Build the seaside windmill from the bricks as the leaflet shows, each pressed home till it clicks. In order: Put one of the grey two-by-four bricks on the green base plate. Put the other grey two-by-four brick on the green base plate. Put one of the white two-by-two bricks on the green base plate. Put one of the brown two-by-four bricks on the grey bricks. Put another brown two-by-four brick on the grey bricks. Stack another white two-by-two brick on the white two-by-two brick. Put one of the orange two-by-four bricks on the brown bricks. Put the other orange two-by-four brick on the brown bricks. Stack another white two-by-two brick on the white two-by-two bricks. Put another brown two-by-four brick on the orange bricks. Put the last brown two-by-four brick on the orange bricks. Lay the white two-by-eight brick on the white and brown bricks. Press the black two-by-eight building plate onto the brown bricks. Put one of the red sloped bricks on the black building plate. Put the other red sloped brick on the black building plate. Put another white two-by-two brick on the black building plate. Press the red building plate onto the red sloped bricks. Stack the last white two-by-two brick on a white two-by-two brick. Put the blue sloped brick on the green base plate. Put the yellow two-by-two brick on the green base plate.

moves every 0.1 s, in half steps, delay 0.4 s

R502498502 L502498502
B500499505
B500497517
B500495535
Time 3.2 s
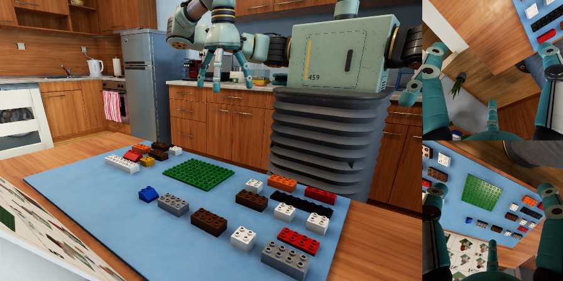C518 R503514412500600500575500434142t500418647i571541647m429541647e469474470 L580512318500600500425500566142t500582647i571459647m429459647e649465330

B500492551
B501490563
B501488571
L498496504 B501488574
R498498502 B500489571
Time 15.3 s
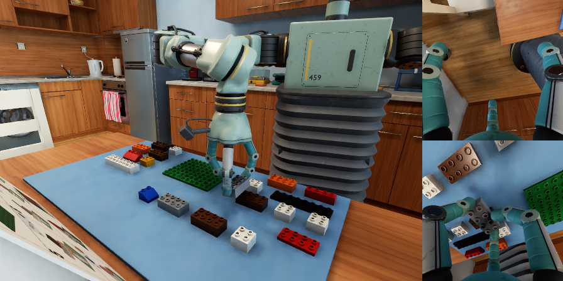C518 R505559363500600500502500600042t500461646i505503636m465524647e466490423 L629512324500600500405500532142t500582647i571459647m429459647e688465360

R474502546498452504500
R474500546498452506500
R476500546498452506500
R476502546498452506500
R474502548498452506500
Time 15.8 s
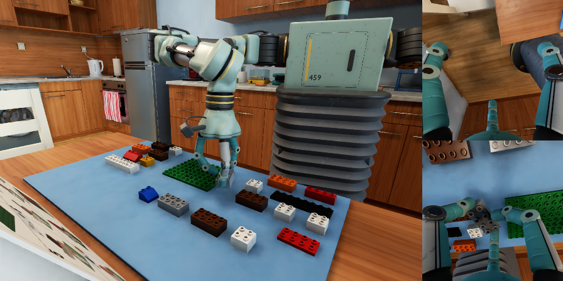C518 R499560372497600496468503595042t500461646i505503636m465524647e461488433 L629512324500600500405500532142t500582647i571459647m429459647e688465360

R474502546498450506500
R476502546498450506500
R478500542498452508500
R478500540498452508500
R480500536498452508500
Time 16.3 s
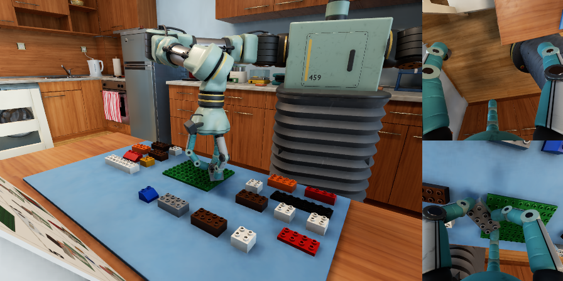C518 R493561381495600493437502578042t500461646i505503636m465524647e457487443 L629512324500600500405500532142t500582647i571459647m429459647e688465360

R482502534500452508500
R486500530500452508500
R488500526500452508500
R490498524500452508500
R490500520500452510500
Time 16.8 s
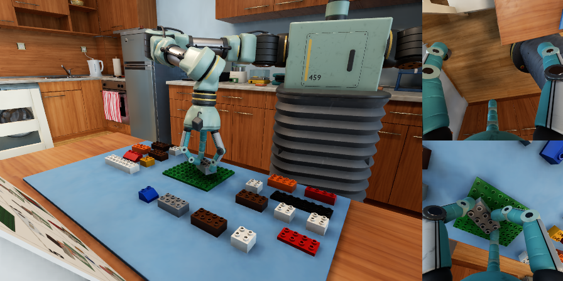C518 R488562390493599490414499551042t500461646i505503636m465524647e454486453 L629512324500600500405500532142t500582647i571459647m429459647e688465360

R494498514500460508500
R496498508500476506500
hold
hold
hold
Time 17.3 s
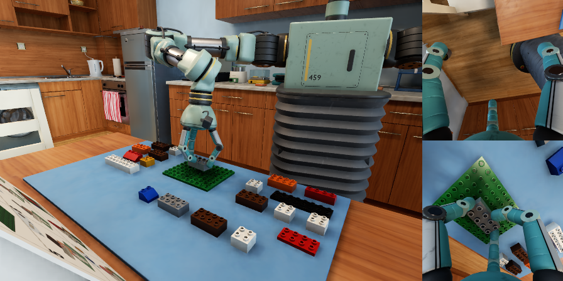C518 R485562394491599486402493518042t500461646i505503636m465524647e453485459 L628512324500600500405500532142t500582647i571459647m429459647e687465360

hold
hold
R502496500
R502498498
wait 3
R504504502504502498500
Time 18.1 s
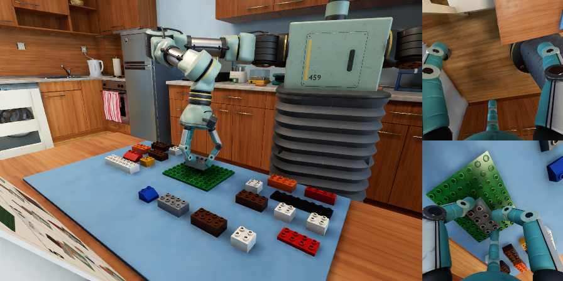C518 R485562395490598486401491511042t500461646i505503636m465524647e453485459 L628512324500600500405500532142t500582647i571459647m429459647e687465360

R504512502506504496500
R504516502506504496500
R502514502504504498500
R500510502
hold
R500502502
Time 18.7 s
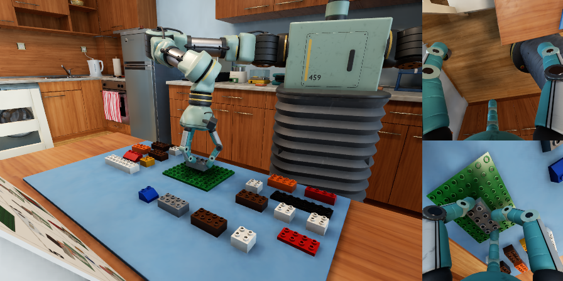C518 R485564394491599488401492512042t500461646i505503636m465524647e453486457 L629512324500600500405500532142t500582647i571459647m429459647e687465360

R502500502
R502500502
R502500502
R502500502
hold
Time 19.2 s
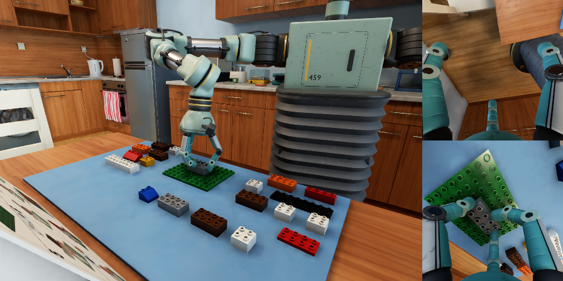C518 R485566394491599490401493513042t500461646i505503636m465524647e453486457 L628512324500600500405500532142t500582647i571459647m429459647e687465360

hold
R500502502
R500506502
R500510502
R502514502
R500518502
R500522502
R500526502
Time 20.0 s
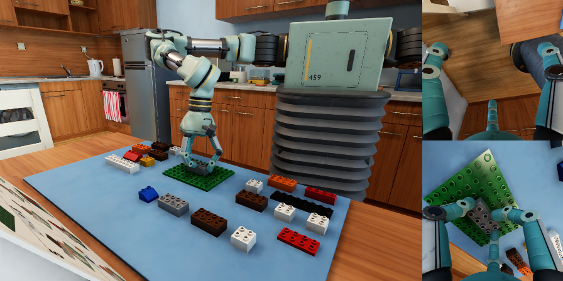C518 R485566394491599490401493513042t500461646i505503636m465525646e453486457 L629512324500600500405500532142t500582647i571459647m429459647e687465360

R500528502m532476486
hold
R498524504
hold
hold
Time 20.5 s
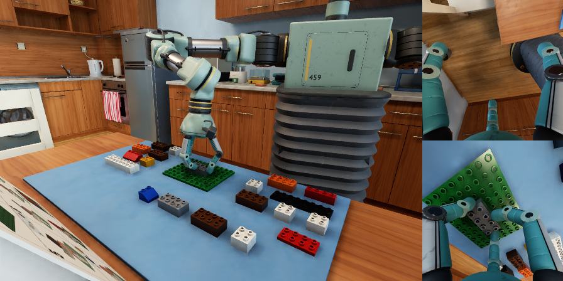C518 R486568394491599490401493513042t500462646i505503636m465526646e453487456 L629512324500600500405500532142t500582647i571459647m429459647e687465360

hold
R492508502
R492496502t500517495m525481492
R494494502t500506499m508492499
R498494504t500499500m498499500
Rt500497500i501501500m495499500
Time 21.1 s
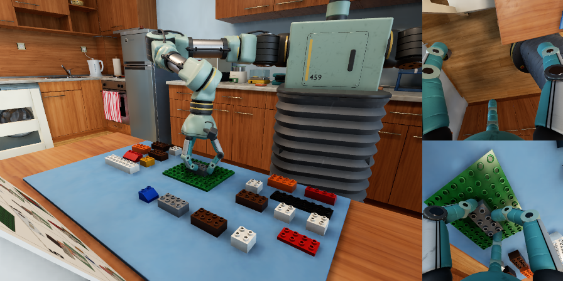C518 R486568394492599490401493514041t500465645i505503636m468530645e453488455 L629512324500600500405500532142t500582647i571459647m429459647e687465360

Rt500497500i503502500m495499500
Rt500496500i504503501m496500500
Rt500486501i523514507m488503501
R500498500i531518509m486499501
Rt500492501i529517508m489496501
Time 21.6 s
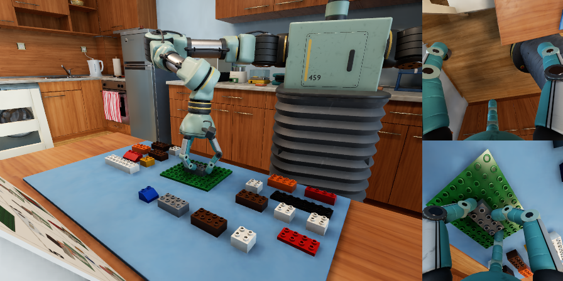C518 R485568395492599490401493513045t500463645i506503637m467533645e453487456 L628512323500600500405500532142t500582647i571459647m429459647e687465360

Ri520511503m497496500
Ri510506501m501495500
Rm504495500
Ri503501500
hold
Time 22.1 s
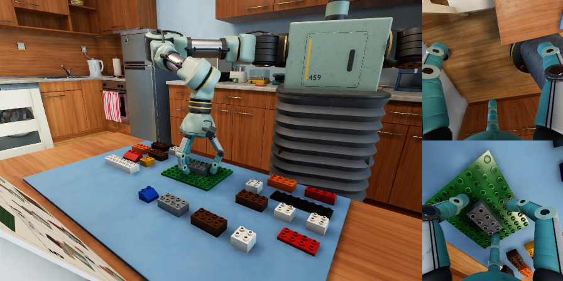C518 R485567395491599490401493513082t500450646i536521646m453531647e453487456 L628512324500600500405500532142t500582647i571459647m429459647e687465360

Rm502498500
Rm502498500
Rm503497500
R502486502
R502466502
R496448488498500500500m501499500
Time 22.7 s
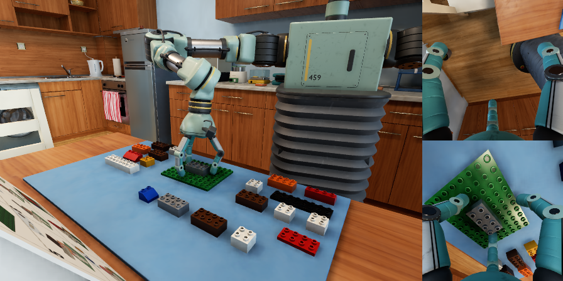C518 R485567395491599490401493513085t500450647i543525646m455526646e453487456 L628512324500600500405500532142t500582647i571459647m429459647e687465360

R490440464496500502500m500501500e506468478
R481450432494498504500m499501500
R473466402492498506500
R465486384492498506500
R463498374492500506500
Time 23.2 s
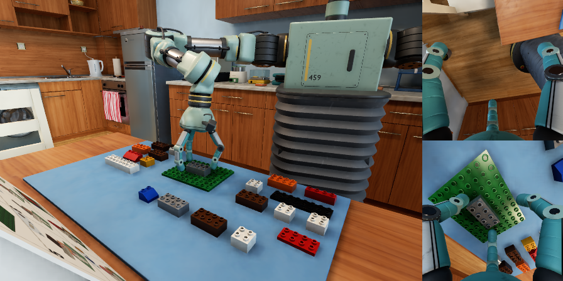C518 R485561393491599489401493513083t500450647i543525646m458524646e453484457 L628512324500600500405500532142t500582647i571459647m429459647e687465360

R463502376492500506500
R467502382490500506500
R471502398490498508500
R477502418490498508500
R485500446
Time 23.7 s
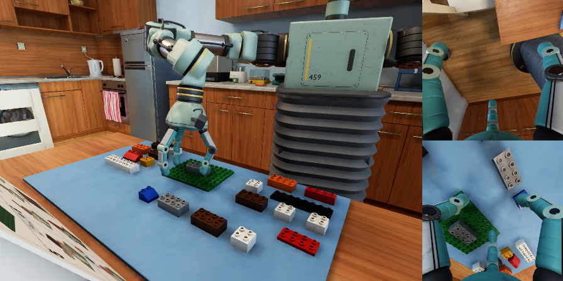C518 R478558369488598484401490513084t500450647i543525646m457525646e458482441 L628512323500600500405500532142t500582647i571459647m429459647e688465360

R492500472494500504500
hold
hold
R500496502
hold
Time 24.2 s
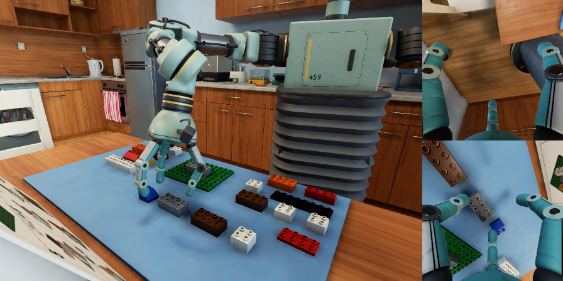C518 R474559352484596479402486513084t500450647i543525646m457525646e462483430 L629512323500600500405500532142t500582647i571459647m429459647e688465360

R500500502
R502516504
R502532504
R502540504
R500536504
R500528502
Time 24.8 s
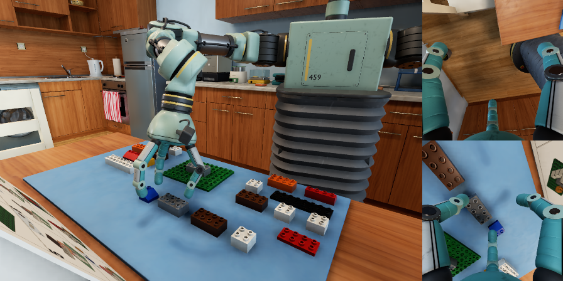C518 R473559352483596478402486513084t500450647i543525646m457525646e462484430 L629512324500600500405500532142t500582647i571459647m429459647e688465360

R500520502
R502512502
hold
hold
hold
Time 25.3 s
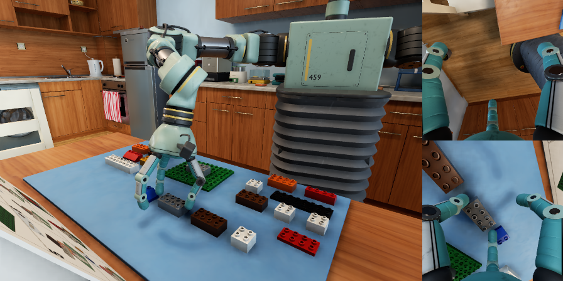C518 R473566352483596478402486513084t500450647i543525646m457525646e463488430 L629512324500600500405500532142t500582647i571459647m429459647e688465360

Rt500504500i496498500m504498500
Rt500512500i489494500m510494500
Rt500512500m510494500
Rt500512500i490494500m510494500
Rt500498500i490494501m499500500
Rt500505498i496498499m506494498
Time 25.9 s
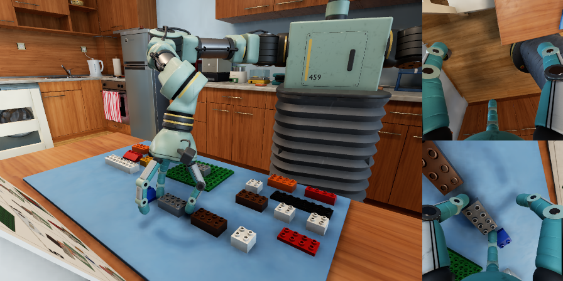C518 R474568352483596478402486513081t500452647i542524646m458524646e463489430 L629512324500600500405500532142t500582647i571459647m429459647e688465360

Rt500514496i486492495m518486495
Rt500525492i478488488m529481489
Rt500527492i477487488m530479488
Rt500528491i483490492m528474487
Rt500528491i493496498m522469488
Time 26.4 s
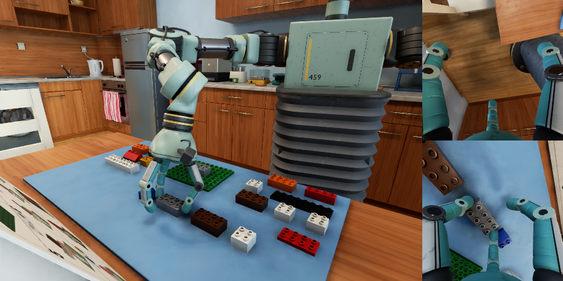C518 R474568352483596478402486513064t500457647i529516647m462524647e463489430 L629512324500600500405500532142t500582647i571459647m429459647e688465360

Ri499499501m518466488
Rt500526491i501501502m517465488
hold
Rm516464488
R500492502
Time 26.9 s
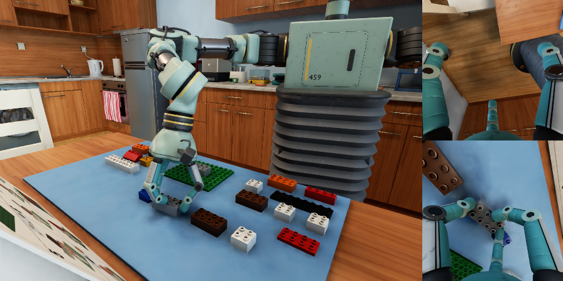C518 R474568352483596478402486513039t500462646i504503635m475530645e463489430 L629512324500600500405500532142t500582647i571459647m429459647e688465360

R500482502m515463488
R500470502
R500460502
R506456520
R511460552500498500500
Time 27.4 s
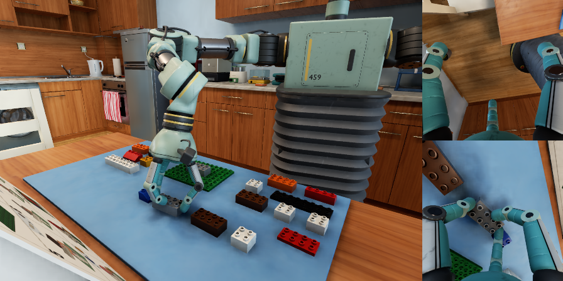C518 R473567352483596478402486513040t500461646i505503637m473529645e463488430 L629512324500600500405500532142t500582647i571459647m429459647e688465360

R519472588500496500500t501527491i500499499m518464487
R525482616
R527490626500496500500
R529492626502496500500
R525494612502494500500
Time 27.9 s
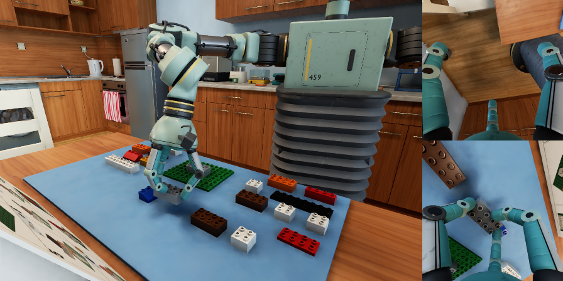C518 R474560356483596478402486513041t500461646i505503637m470527646e460484436 L629512323500600500405500532142t500582647i571459647m429459647e688465360

R521496590t501527491i500501501m520464487
R515498562500496498500
R510498534
hold
hold
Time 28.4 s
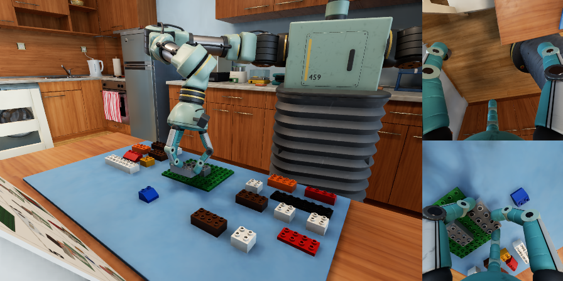C518 R479558379484596477401486510042t500461646i505502636m467526646e454483452 L629511324500600500405500532142t500582647i571459647m429459647e688465360

hold
R500510502506504500500
R502522502508506498500e504496474
R502530504508506498500e504502474
R504526504e504504480
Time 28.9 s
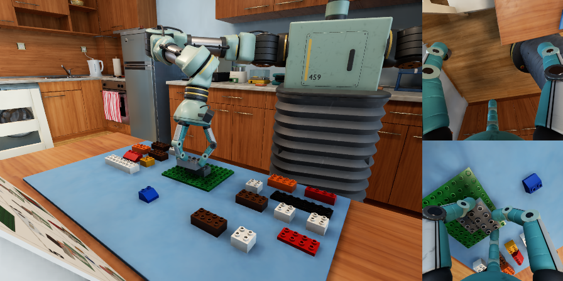C518 R481558387485596477401487508043t500461646i505503637m465525647e453484458 L628512324500600500405500532142t500582647i571459647m429459647e687465360

R504520504502500500500e502512488
R502516504
R502510502
hold
R500502500
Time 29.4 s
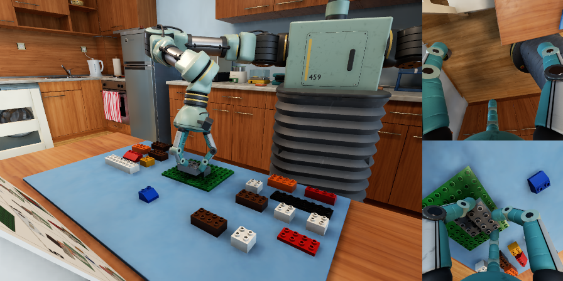C518 R481563387485597481401487510043t500461646i505503637m465525647e453484455 L628512324500600500405500532142t500582647i571459647m429459647e688465360

R500500502
R500502502
hold
hold
hold
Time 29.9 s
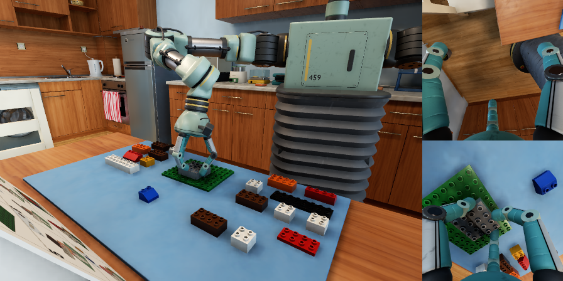C518 R481565387485597481401487510043t500461646i505503637m465525647e453486455 L629512324500600500405500532142t500582647i571459647m429459647e688465360

R502502502
R502506502
R502510502
R500514502
R500518502
R500522502
R500526502
